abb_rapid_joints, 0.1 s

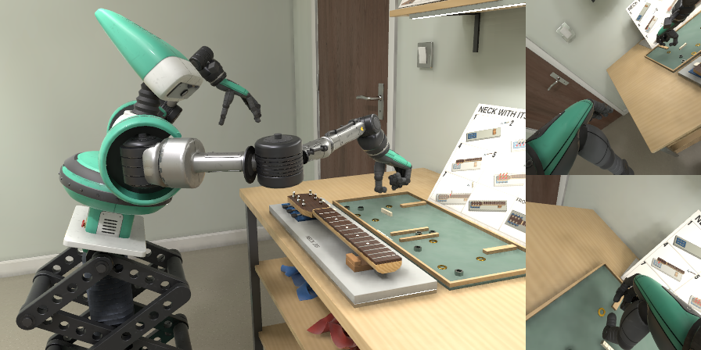R joints 109 34 -86 73 73 -60 28, 727 -138 46, 0 0 -100, 97 26 0, 11, tips 17 28 106, 18 65 107, 6 43 73, -10 40 65, -21 39 59. L joints 111 75 -46 136 92 -104 58, 403 230 224, 0 0 -100, -100 0 0, 96, tips 15 12 123, 21 -106 124, 4 -106 125, -13 -107 122, -28 -104 102. Torso joints 115. Base. Camera 88 -1277 432, 24 94 -25, 97 -26 -5
T_ROB_R: MoveAbsJ [108.6,34.2,-86.3,72.9,73.0,-60.5,27.7], vmax, fine, tool0;
T_ROB_R: g_MoveTo 10.8;
T_ROB_R: Set_thumb [16.8,28.3,106.0];
T_ROB_R: Set_index [17.6,64.7,107.2];
T_ROB_R: Set_middle [6.2,43.4,73.2];
T_ROB_R: Set_ring [-10.1,40.1,65.3];
T_ROB_R: Set_little [-21.4,39.1,58.9];
T_ROB_L: MoveAbsJ [111.1,75.3,-45.7,136.1,92.4,-103.8,57.8], vmax, fine, tool0;
T_ROB_L: g_MoveTo 96.0;
T_ROB_L: Set_thumb [15.1,12.0,123.1];
T_ROB_L: Set_index [21.1,-105.7,124.2];
T_ROB_L: Set_middle [4.0,-106.2,125.3];
T_ROB_L: Set_ring [-12.5,-106.9,121.5];
T_ROB_L: Set_little [-28.1,-104.4,102.2];
Set_torso [114.6];
Set_base [0.0,0.0,0.0];

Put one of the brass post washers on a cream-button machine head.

T_ROB_R: MoveAbsJ [108.5,34.3,-86.4,73.2,72.7,-60.3,28.0], vmax, fine, tool0;
T_ROB_R: g_MoveTo 14.1;
T_ROB_R: Set_thumb [16.9,26.7,107.0];
T_ROB_R: Set_index [16.9,67.8,108.0];
T_ROB_R: Set_middle [6.2,43.5,74.6];
T_ROB_R: Set_ring [-10.1,40.4,66.0];
T_ROB_R: Set_little [-21.3,39.1,59.6];
Set_base [0.1,0.0,0.0];
